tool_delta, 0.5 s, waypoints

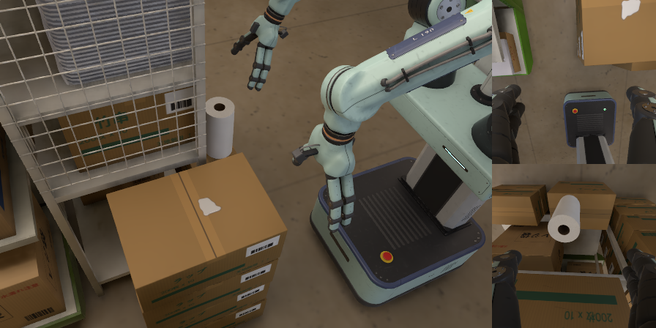R 55 845 1095, -39 91 -13, 36 2 -93, 152, tips 0 -92 177, 15 90 178, -15 90 178. L 209 729 529, 0 100 0, -41 0 91, 152, tips 0 92 177, 15 -91 178, -15 -91 178. Camera 1633, 5 78 63, 100 -7 0

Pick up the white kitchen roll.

R519486546502469504500i500500500m500500500 L500436500500500500500
